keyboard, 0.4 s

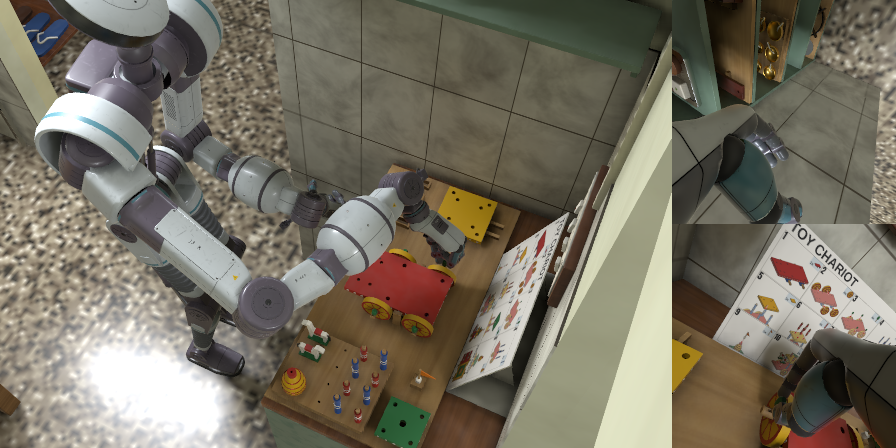R 226 1641 935, 4 99 -13, 82 -11 -56, 0, tips 21 44 153, 24 72 155, 9 55 79. L -95 1874 1320, -16 34 93, -70 -70 14, 56, tips 22 -19 153, 30 -96 155, 6 -96 154. Base. Camera 2585, -3 84 54, 100 3 0

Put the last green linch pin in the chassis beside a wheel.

R> f6
